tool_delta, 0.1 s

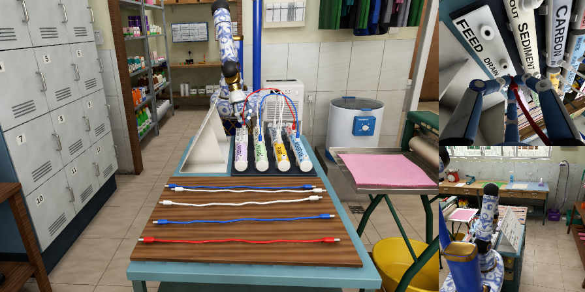R 97 423 1367, 21 94 -27, 52 -35 -78, 9, tips 0 -10 145, 11 6 146, -12 8 145. Base. Camera 1345, -1 37 93, 100 4 0

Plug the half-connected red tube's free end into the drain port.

R507492503503504501505t500518489i470489479m528487479
